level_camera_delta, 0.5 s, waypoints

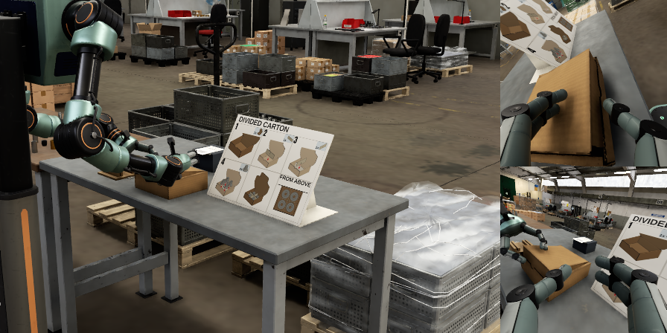R -207 560 2032, 10 11 99, 97 -25 -7, 31, tips 0 -25 146, 12 24 147, -12 23 147. L -345 638 2210, 76 52 -39, -63 43 -64, 54, tips 0 35 145, 12 -30 146, -12 -41 147. Base. Camera 1548, 0 28 96, 100 -1 0

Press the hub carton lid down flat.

R500500499500500500501t500500500i500501500m500500500 L494526493499500501506t500504500i500496500m500502500 B500500500
